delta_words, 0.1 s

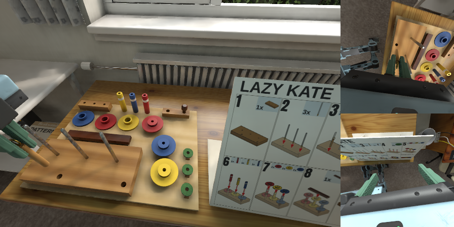R 410 66 98, 0 100 0, 100 0 5, 110. L -272 235 139, 0 100 0, 11 0 99, 11. Base. Head -3 46. Camera 408, 0 72 69, 100 0 0

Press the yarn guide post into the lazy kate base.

R right 0 tipaway 0 L left 3 down 39 near 3 tipaway 0 close 11 B500500500
